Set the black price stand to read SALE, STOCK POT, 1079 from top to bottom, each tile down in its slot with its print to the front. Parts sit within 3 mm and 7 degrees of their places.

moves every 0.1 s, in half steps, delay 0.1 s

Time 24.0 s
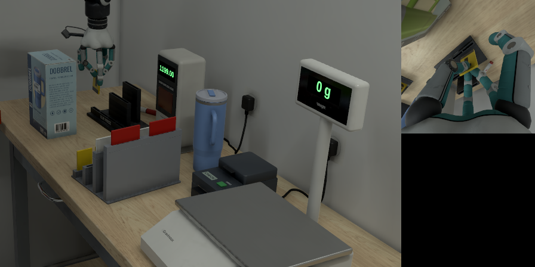C522 R428660754499600506583498555003t500493646i567478647m506508645r494508644l433478647e388551666

R499548498
R500536496502498499500
R500520496
hold
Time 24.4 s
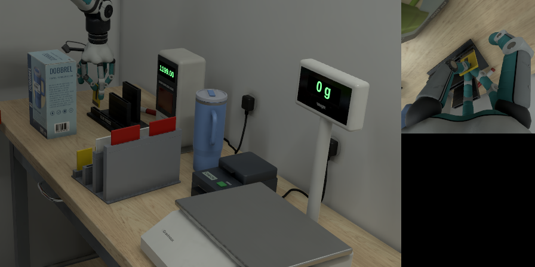C522 R428670754498600507581497558003t500493646i567478647m506508645r494508644l433478647e390558669

hold
hold
hold
R496500497505500496500
R496504495506500495500
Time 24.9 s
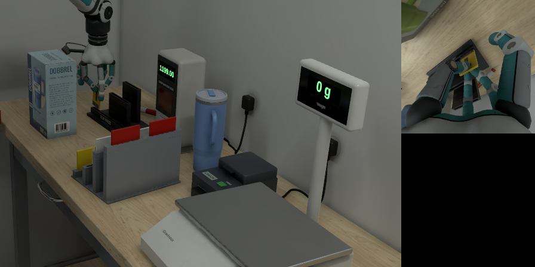C522 R428670754499600507582497558003t500493646i567478647m506508645r494508644l433478647e389557669

R496504495505500496500
R498506496
R501504497
R501504497
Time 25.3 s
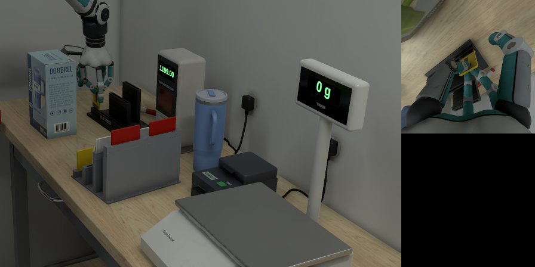C522 R428672754501599510581493558003t500493646i567478647m506508645r494508644l433478647e389557669

R500502496
R499500494
R500500496499500498500
R499504498496500497500
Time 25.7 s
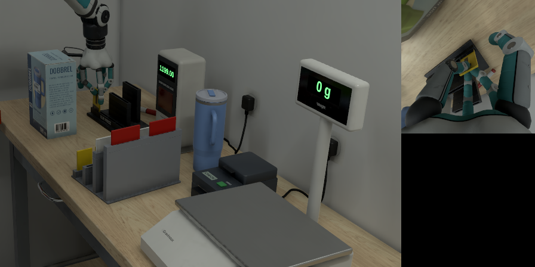C522 R428672754502599510581493558003t500493646i567478647m506508645r494508644l433478647e389557669

R496510502494500496500
R495512503493500494500
R495512503
R497510499496500497500
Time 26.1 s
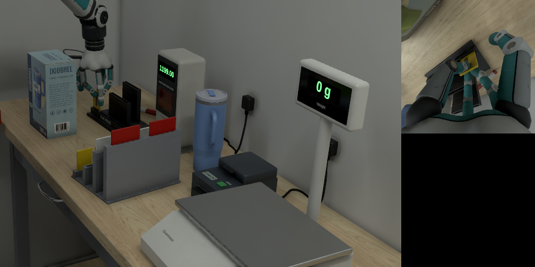C522 R428675755505600506581493558003t500493646i567478647m506508645r494508644l433478647e388561671

R498506496
hold
hold
Rt500492499m503505500r497505500
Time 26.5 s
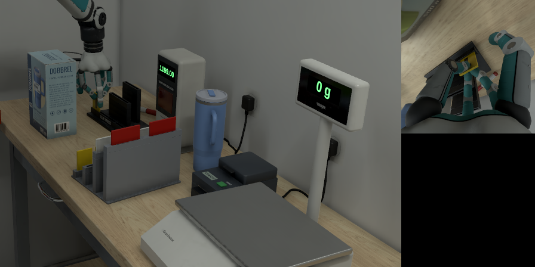C522 R427676755505600504581493558002t500493645i567478647m506508644r494508644l433478647e388562671

hold
Rt500492499r497505500
Rt500493501m503505500r497505500
R501496497t500498502m502502502r498502502
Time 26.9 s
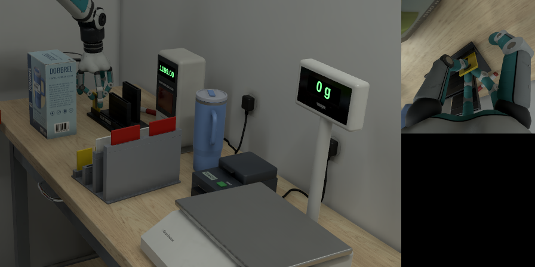C522 R427677755505600504581493558013t500486644i567478647m508512644r491512644l433478647e388562672

Rr499501502
Rr501498501
Rr503496500
Rt500501500m499499500r502498501
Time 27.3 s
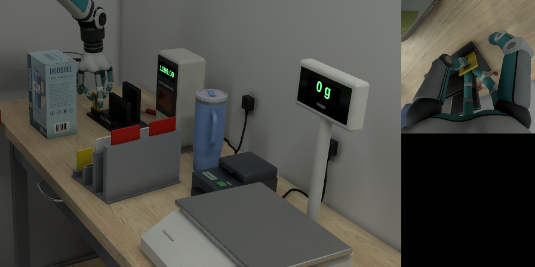C522 R428677755505600504581493558018t500483646i567478647m510514646r490513645l433478647e388562672

Rr500500501
Rr499502501
hold
hold
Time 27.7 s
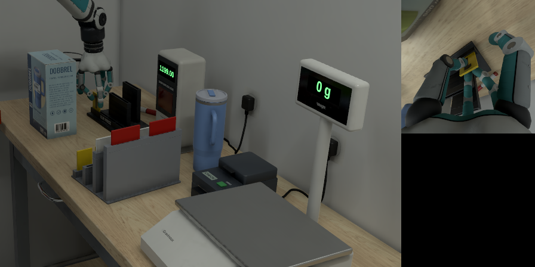C522 R428677755505600504581493558016t500484646i567478647m510514646r491512646l433478647e388562672

hold
hold
hold
hold
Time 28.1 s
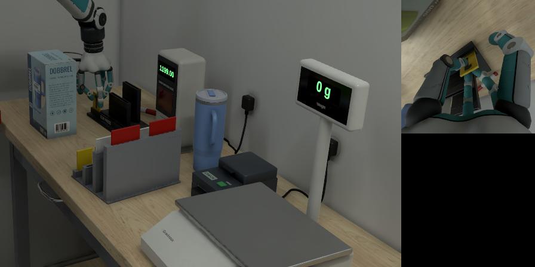C522 R428677755505600504581493558016t500484646i567478647m509513646r491513646l433478647e388562672

hold
hold
R498496496
R498484496
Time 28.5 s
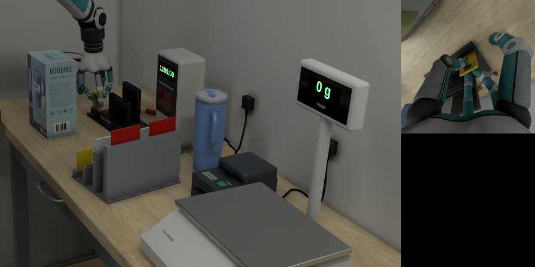C522 R428677755505600504581493558016t500484646i567478647m509513646r491513646l433478647e388562672

R499468498
R501454497
R501448493500502500500
R507438481500508500500
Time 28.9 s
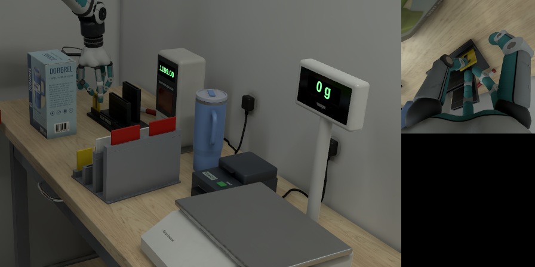C522 R428670755505600505581493558016t500484646i567478647m509513646r491513646l433478647e387557670

R513432467500516500500
R525434444500526500500
R532444423500536500500
R540456411500542500500
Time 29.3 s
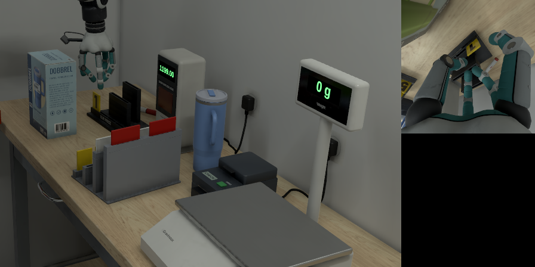C522 R432657747506600504589493545016t500484646i567478647m509513646r491513646l433478647e388544662

R543468404498546501500
R545478403498548501500
R545482403500550500500
R547486403500554500500
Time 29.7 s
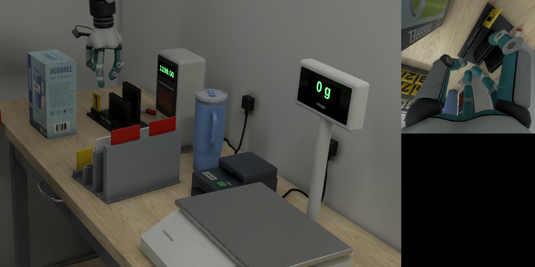C522 R441651727507600502599493513016t500484646i567478647m509513646r491513646l433478647e390533651

R546488401498556501500
R546492401497554499500
R547494403497554499500
R549498402500552500500
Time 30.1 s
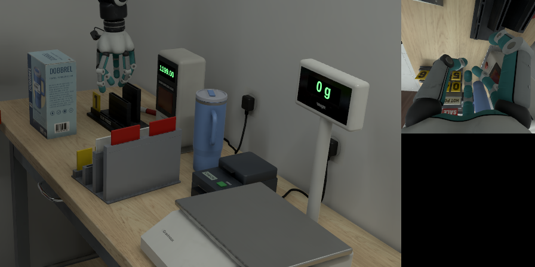C522 R451649706507600499596493473016t500484646i567478647m509513646r491513646l433478647e393528641

R549500402500550500500
R549504402498548501500
R550506404498546501500
R549510406499540498500
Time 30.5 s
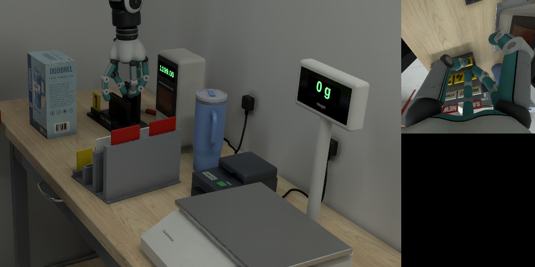C522 R461650688506600497582493443016t500484646i567478647m509513646r491513646l433478647e397526635

R546512410499532498500
R540514421500524500500
R535516437500514500500
R524518458497506499500
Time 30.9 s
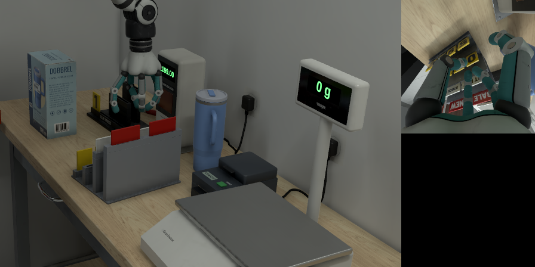C522 R470652670504600495565494424016t500484646i567478647m509513646r491513646l433478647e402526628

R515520471
R507512486
R503502492
R500498496502500499500
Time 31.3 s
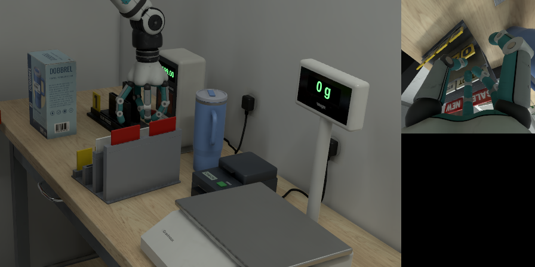C522 R474656663504600494563493423016t500484646i567478647m509513646r491513646l433478647e405527627

hold
hold
R498510501
R498524501
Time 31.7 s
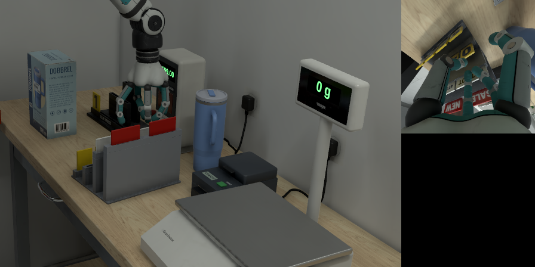C522 R475657663505600495563493423016t500484646i567478647m509513646r491513646l433478647e406528627

R497534499500502500500
R499536498
R499532498500500500500
R498526496
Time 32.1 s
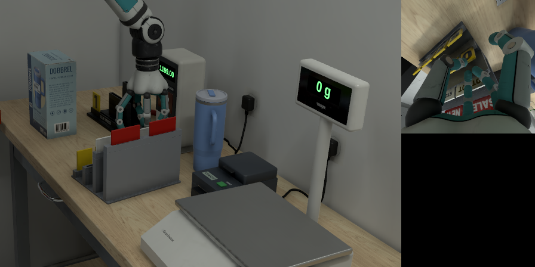C522 R474664664504600494562493422016t500484646i567478647m509513646r491513646l433478647e409531629

R498522496
R498520496
R499512498
hold
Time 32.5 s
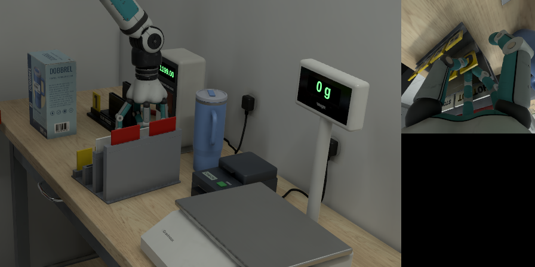C522 R474669664504600494563493422016t500484646i567478647m509513646r491513646l433478647e411534630

hold
hold
Rt500509500m494492496r506491495
hold
Rt500508499m494492496r506491495
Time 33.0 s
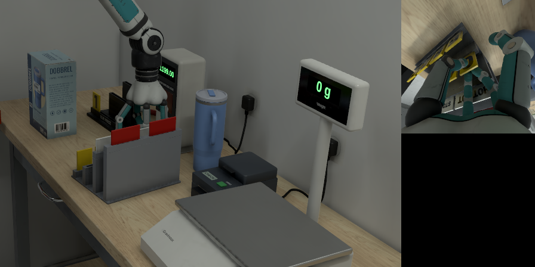C522 R474669664504600494563493422009t500488647i567478647m507510645r493510645l433478647e411534630

Rt500506498m494492495r506492495
Rt500509496m494492495r507492495
Rt500512494
Rt500515492m493492494r507493494
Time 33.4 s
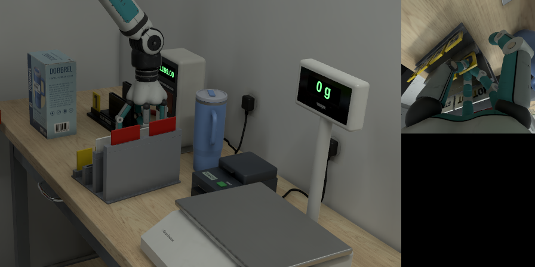C522 R474669664504600494563493422003t500490648i567478647m506507644r494507644l433478647e411534630

Rt500516490m492491493
Rt500517489
Rt500518488
hold
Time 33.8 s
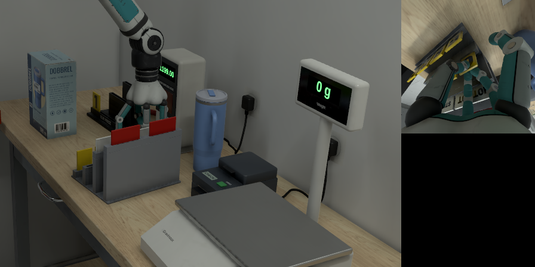C522 R474669664504600494563493422003t500492647i567478647m506508644r494508644l433478647e411534630

hold
R499484498
R499470498
R497456499
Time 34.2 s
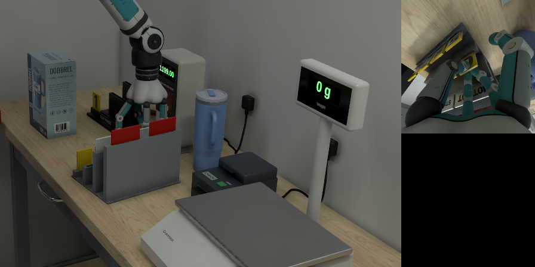C522 R474667664504600495563493422003t500492647i567478647m506508645r494508644l433478647e410533630

R494450505500498500500
R487452524500490500500
R477458544500480500500
R466464569502468499500
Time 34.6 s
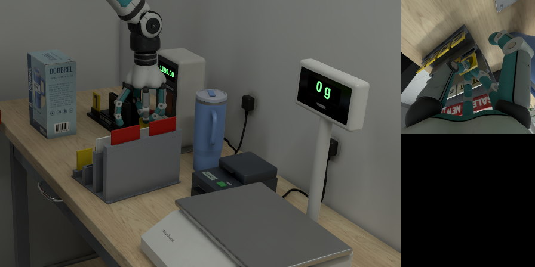C522 R472657669505600495568493427002t500492647i567478647m506508644r494508644l433478647e404528629

R458472584503460501500
R452482591503452501500
R453488593504446500500
R453492593504442500500
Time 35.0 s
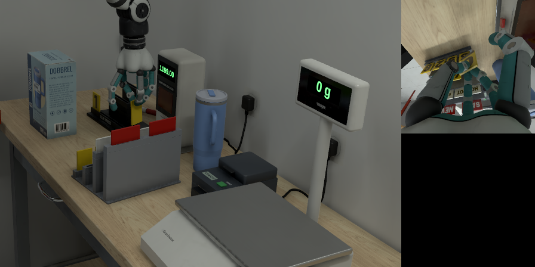C522 R464653686506600498586494450002t500492647i567478647m506508644r494508644l433478647e400527634

R453496593504440500500
R451502594504438503500
R453504593504438503500
R453506593504438503500
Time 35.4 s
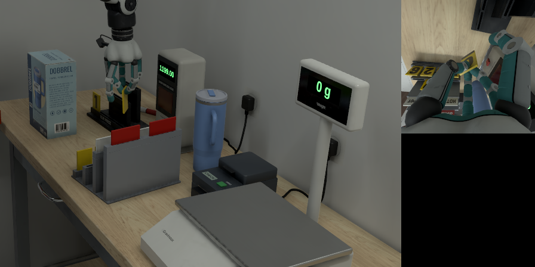C522 R452653709505600503600495498002t500492647i567478647m506508644r494508644l433478647e395531644

R453510593505440502500
R454516590504444503500
R456520589504448503500
R457528587504456503500
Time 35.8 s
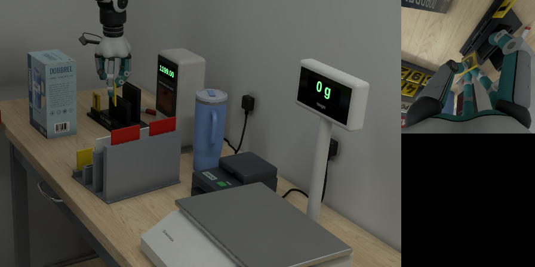C522 R444656727502600506594497535002t500492647i567478647m506508644r494508644l433478647e394536652

R461534576504464503500
R471536556503474501500
R480538536500484500500
R489538519
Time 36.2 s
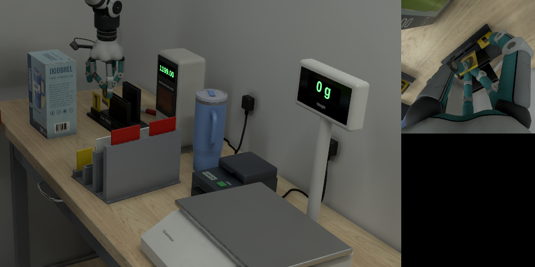C522 R436665743499600506582498557002t500492647i567478647m506508644r494508644l433478647e393550663

R494534507
R500518500503500501500
R498504496
hold
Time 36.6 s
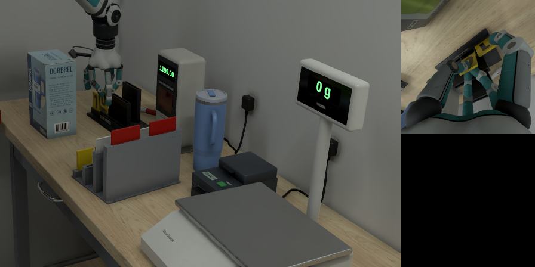C522 R435670744498600507581498558002t500492647i567478647m506508644r494508644l433478647e393553665

hold
R501500497501500502500
R503504496500500504500
R503506496
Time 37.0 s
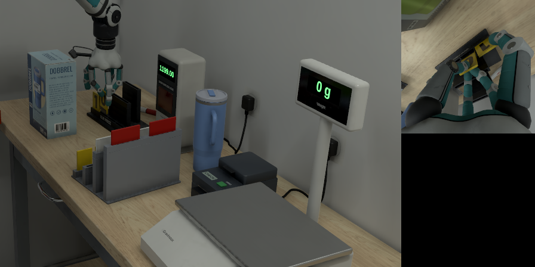C522 R435670744496600507581499558002t500492647i567478647m506508644r494508644l433478647e394554665

R501504497
R498504496
R498504496
R499502494
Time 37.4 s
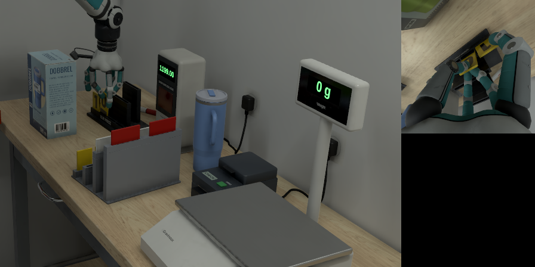C522 R436672744496600507582499558002t500492647i567478647m506508644r494508644l433478647e394555665

R501500493498498501500
R500500496497498499500
R498504501496500497500
R495508503496500495500
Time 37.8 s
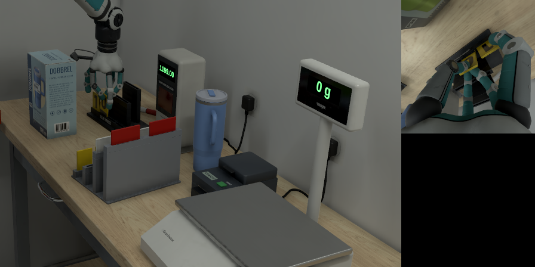C522 R436673744497600505581500558002t500492647i567478647m506508644r494508644l433478647e394556666

R495510503493500494500
R496512502494500496500
R497512499496500497500
R499506498
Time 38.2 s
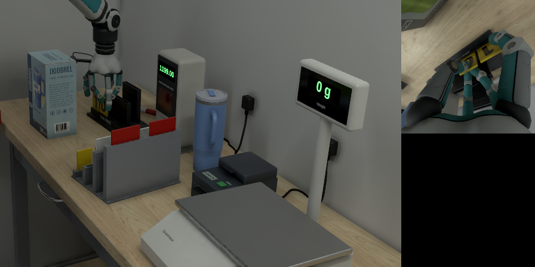C522 R435675745499600501581500558002t500492647i567478647m506508644r494508644l433478647e394559667

hold
hold
Rt500492500m503505501r497505501
hold
Rm503505500r497505500
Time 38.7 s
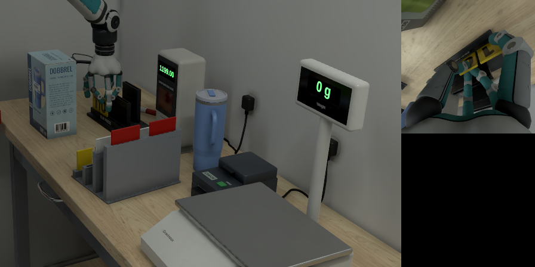C522 R435676745500600501581500558003t500492646i567478647m506508644r493508644l433478647e393560668

Rt500491500m504505500r497505500
Rt500497500m502503500
Rt500499500m503503501r496505501
Rt500502500m503504502r496506503
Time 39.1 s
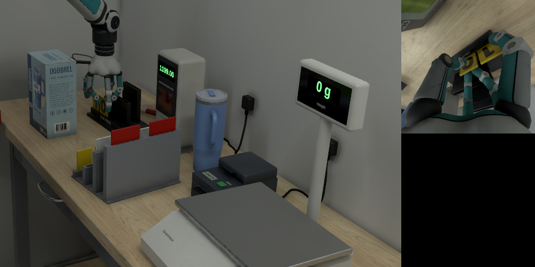C522 R435676745500600501581500558018t500482646i567478647m510513644r491513644l433478647e393560668

Rm503504503r496506504
Rr498505503
Rm500503503r499504503
Rm499502501r500503502
hold
R502498499
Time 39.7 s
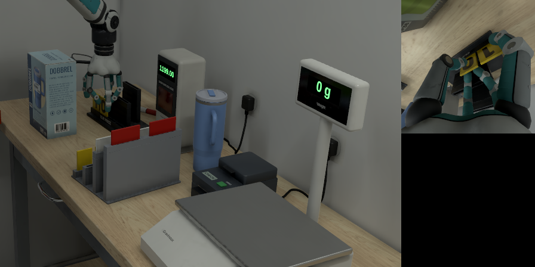C522 R435676745500600501581500558019t500483646i567478647m511514647r489514646l433478647e393559668

R502486499
R501470497
R501456497m499499498r501499498
R499446494m499497499r501497498
R501438479r501497500
